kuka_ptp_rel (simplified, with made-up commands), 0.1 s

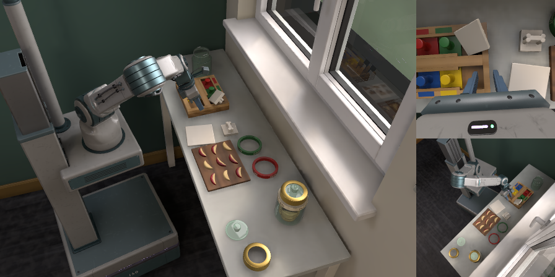R joints 71 48 87 139 93 -51 81, 460 -29 59, 37 -6 -93, -15 -99 0, 34. Torso joints 394. Base. Camera -58 -1118 1079, 32 63 -71, 89 -46 -1

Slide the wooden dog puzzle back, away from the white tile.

PTP_REL {A1 -0.52, A2 -0.25, A3 0.19, A4 -0.08, A5 0.34, A6 -0.15, A7 0.38}
